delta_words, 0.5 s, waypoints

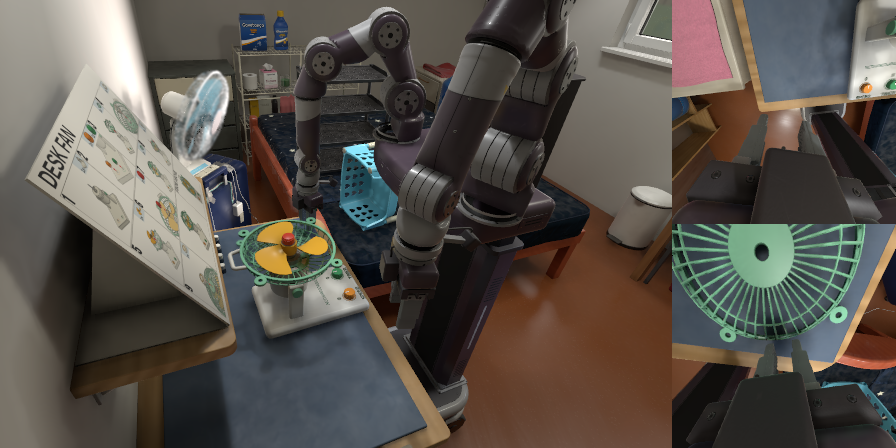R -51 703 971, 1 100 0, -66 0 75, 24. L 137 470 423, 1 100 1, -7 0 100, 45. Base. Camera 754, 3 58 81, 100 -6 0

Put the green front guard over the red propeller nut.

R left 1 down 23 away 1 tipaway 0 L right 0 B500500500
